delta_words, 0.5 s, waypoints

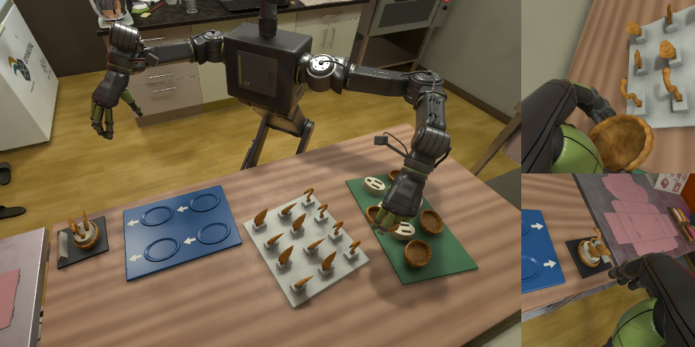R -379 477 632, 0 100 0, -47 0 -88, 96, tips 15 -12 123, 21 106 124, 4 106 125, -13 107 122, -28 104 102. L 333 606 406, 0 100 -1, 54 1 84, 59, tips 16 -6 125, 23 -80 126, 6 -82 125, -10 -43 56, -22 -42 51. Base. Camera 728, 1 73 68, 100 -2 0

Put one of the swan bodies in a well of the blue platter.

L left 141 up 6 away 34 cw 31 close 15t500491500i500504500m500505499r500500500l501501501 B500500500
